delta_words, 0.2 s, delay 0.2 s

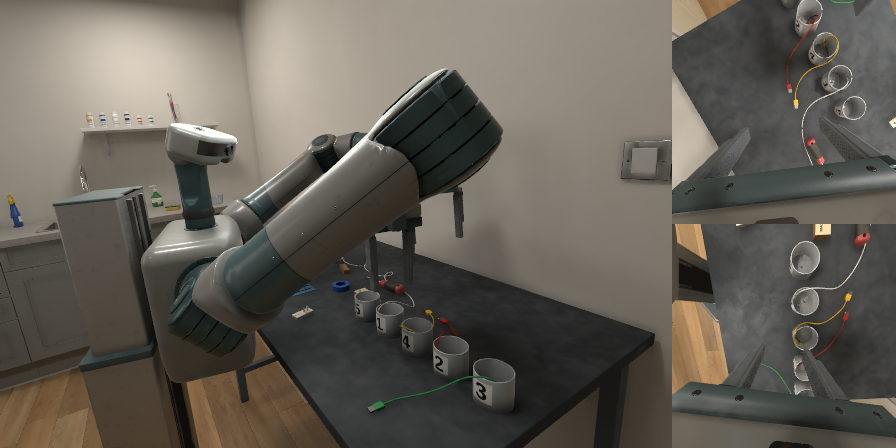R 96 301 703, 0 100 0, 95 0 32, 70. L 258 278 940, 2 99 -13, -98 0 -19, 128. Base. Camera 488, -2 23 97, 100 8 0

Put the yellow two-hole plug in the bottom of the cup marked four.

R right 0 L up 20 B500500500
